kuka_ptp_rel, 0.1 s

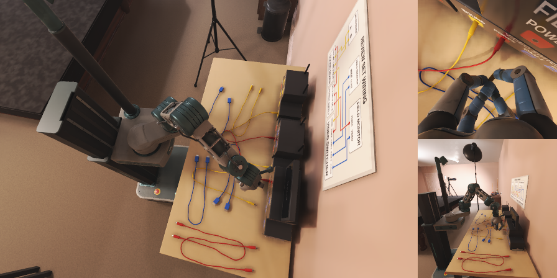R joints -27 65 35 96 -13 48 84, 572 -134 59, 9 12 -99, -36 -92 -14, 3, tips 0 -12 159, 31 0 158, 0 10 157, 7 0 142. Torso joints 574. Base. Camera 506 -336 1064, -13 36 -92, 99 11 -10

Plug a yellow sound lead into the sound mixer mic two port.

PTP_REL {A1 -3.07, A2 0.94, A3 -2.39, A4 3.12, A5 0.24, A6 -3.19, A7 1.00}
GRIP(0.0)
SET_thumb({thumb_x 0.0, thumb_y 1.1, thumb_z -0.8})
SET_middle({middle_x 0.0, middle_y -1.2, middle_z -0.1})
